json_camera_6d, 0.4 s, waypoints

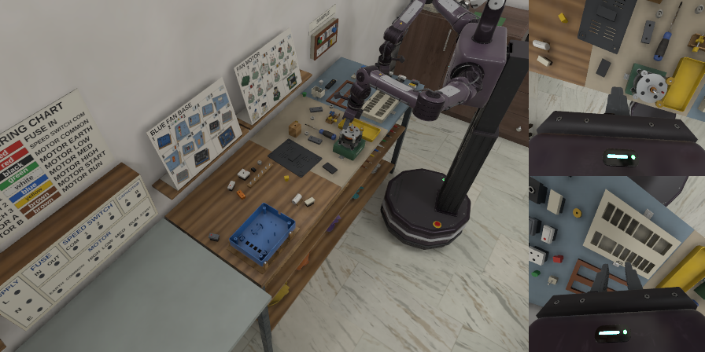R 644 -524 2112, 5 65 76, -5 76 -65, 29. L 376 -230 1760, -15 63 76, 46 -64 62, 0. Base. Camera 1440, -6 -65 -76
{"right": {"position": [0.644, -0.524, 2.112], "rotation": [0.997, 0.008, -0.074, -0.054, 0.760, -0.648], "gripper": 0.029}, "left": {"position": [0.376, -0.230, 1.760], "rotation": [-0.877, -0.438, 0.197, 0.458, -0.638, 0.619], "gripper": 0.000}, "base": [0.000, 0.000, 0.000]}

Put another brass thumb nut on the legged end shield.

{"right": {"position": [0.757, -0.542, 2.229], "rotation": [0.992, -0.123, 0.034, 0.115, 0.743, -0.659], "gripper": 0.029}, "left": {"position": [0.377, -0.231, 1.761], "rotation": [-0.877, -0.438, 0.197, 0.457, -0.638, 0.620], "gripper": 0.000}, "base": [0.000, 0.000, 0.000]}
